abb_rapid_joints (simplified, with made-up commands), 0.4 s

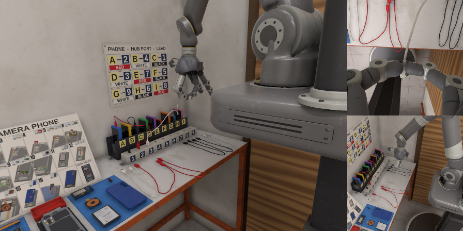R joints 17 16 -1 127 -8 40 60, 463 -130 1091, 5 0 -100, -1 -100 0, 2, tips 0 -15 156, 30 123 158, 0 10 159, -30 121 160. Torso joints 910. Base. Camera -108 535 1267, 68 -68 -27, -72 -70 -4
MoveAbsJ [17.1,15.6,-1.5,127.5,-8.0,39.8,60.1], v10, fine, tool0;
g_MoveTo 1.5;
Set_thumb [0.0,-15.2,156.4];
Set_index [30.3,123.2,158.4];
Set_middle [0.0,9.6,158.8];
Set_ring [-30.3,120.7,160.4];
Set_torso [910.3];
Set_base [0.0,0.0,0.0];

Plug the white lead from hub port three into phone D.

MoveAbsJ [17.4,17.6,-3.3,131.7,-3.9,30.4,66.3], v100, fine, tool0;
g_MoveTo 0.0;
Set_thumb [0.0,-3.6,149.7];
Set_index [30.3,125.5,156.1];
Set_middle [0.0,-9.6,147.2];
Set_ring [-30.3,120.6,160.4];
Set_base [-0.1,0.0,0.0];
